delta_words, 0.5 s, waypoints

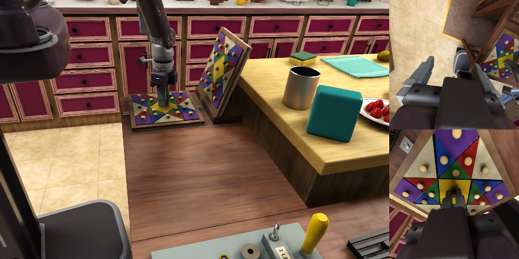R -86 465 864, 0 100 -1, -29 -1 -96, 12. L -174 305 1134, 1 100 0, 42 0 -91, 94. Base. Camera 502, 3 55 83, 100 -5 0

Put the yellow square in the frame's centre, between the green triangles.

R down 1 tipaway 0 open 15 L right 0 tipaway 0 B500500500
